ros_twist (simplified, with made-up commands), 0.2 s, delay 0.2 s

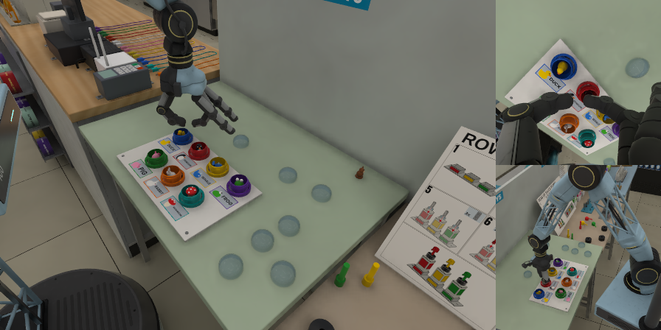R 554 135 88, 0 0 -100, 87 -50 1, 15, tips 0 -21 157, 30 125 157, 0 18 160, -30 122 160. Base. Camera 381 -567 548, 35 67 -65, 90 -44 2

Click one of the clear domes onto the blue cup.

twist: {linear: {x: -0.032, y: 0.091, z: -0.101}, angular: {x: 0.00, y: 0.00, z: 0.00}}
gripper: {position: 0.015}
thumb: {thumb_x: 0.000, thumb_y: 0.000, thumb_z: 0.000}
index: {index_x: 0.000, index_y: 0.000, index_z: 0.000}
middle: {middle_x: 0.000, middle_y: 0.000, middle_z: 0.000}
ring: {ring_x: 0.000, ring_y: 0.000, ring_z: 0.000}
cmd_vel: {linear: {x: 0.000, y: 0.000}, angular: {z: 0.00}}
